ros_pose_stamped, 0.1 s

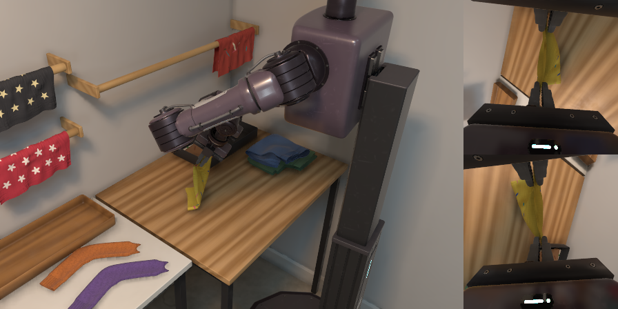R 461 -47 994, 45 16 -88, 86 21 47, 4. L 434 63 993, 48 2 -88, -85 -21 -47, 4. Base. Camera -292 1059 1822, 44 -72 -54, -85 -53 3
right_pose: {position: {x: 0.4608, y: -0.0467, z: 0.9937}, orientation: {x: 0.592, y: 0.767, z: 0.207, w: 0.131}}
right_gripper: {position: 0.0040}
left_pose: {position: {x: 0.4340, y: 0.0627, z: 0.9928}, orientation: {x: -0.756, y: 0.605, z: -0.189, w: 0.162}}
left_gripper: {position: 0.0039}
base: {forward: 0.0000, left: 0.0000, turn_left: 0.000}

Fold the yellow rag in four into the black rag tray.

right_pose: {position: {x: 0.4860, y: -0.0573, z: 1.0170}, orientation: {x: 0.589, y: 0.758, z: 0.234, w: 0.154}}
right_gripper: {position: 0.0059}
left_pose: {position: {x: 0.4591, y: 0.0518, z: 1.0168}, orientation: {x: -0.745, y: 0.602, z: -0.213, w: 0.191}}
left_gripper: {position: 0.0058}
base: {forward: 0.0000, left: -0.0001, turn_left: 0.000}
